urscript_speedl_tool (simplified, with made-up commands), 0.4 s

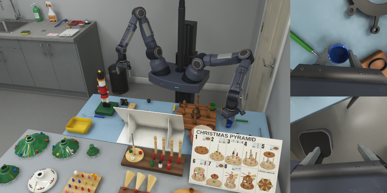R -238 1010 1780, 0 100 0, -86 0 50, 110. L 494 1125 1237, 0 100 1, -87 0 -49, 55. Base. Camera 1902, -4 58 82, 100 6 0

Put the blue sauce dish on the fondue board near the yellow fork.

right: speedl(in_tool([0.000, 0.000, 0.000, 0.00, 0.00, 0.00]), a=5)
right: rq_move(0)
left: speedl(in_tool([-0.008, 0.003, -0.119, 0.00, 0.00, 0.00]), a=5)
left: rq_move(151)
set_base([0.000, 0.000, 0.000])
